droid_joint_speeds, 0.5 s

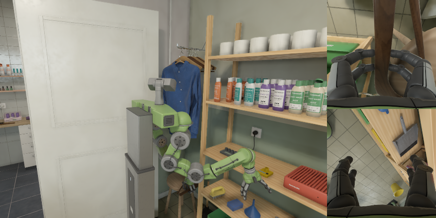R joints 39 -22 80 66 135 134 121, 443 -467 883, 30 -13 -95, 84 -44 32, 126, tips 18 -74 147, 18 74 147, -18 74 147, -18 -74 147. L joints 1 17 -7 54 159 75 78, 449 204 452, 0 0 -100, -17 99 0, 26, tips 18 22 129, 18 -20 128, -18 -20 129, -18 22 129. Torso joints 608. Camera -483 -1066 1580, 45 87 -20, 89 -46 1

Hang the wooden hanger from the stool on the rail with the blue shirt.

[0.00, 0.00, 0.00, 0.00, 0.00, 0.00, 0.00, 0.00, 0.000, 0.000, 0.000, 0.000, 0.000, 0.000, 0.000, 0.000, 0.000, 0.000, 0.000, 0.000, 0.07, -0.18, 0.17, 0.33, -0.42, 0.60, -0.41, 0.91, 0.000, 0.000, 0.000, 0.000, -0.001, 0.002, 0.000, 0.000, 0.000, 0.000, -0.001, -0.002, 0.000]
